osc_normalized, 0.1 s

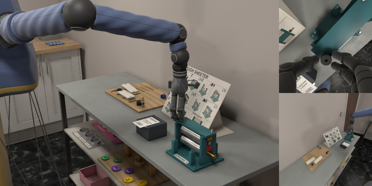R 758 -658 177, 0 0 -100, -57 -82 0, 31, tips 0 -27 176, 15 26 178, -15 26 178. Base. Camera 195 -2004 812, 26 90 -34, 96 -28 -3

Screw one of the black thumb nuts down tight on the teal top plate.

[0.004, 0.003, -0.003, 0.000, -0.002, 0.293, 0.60, 0.000, 0.000, 0.000, 0.000, 0.000, 0.000, 0.000, 0.000, 0.000, 0.000, 0.000, 0.000]
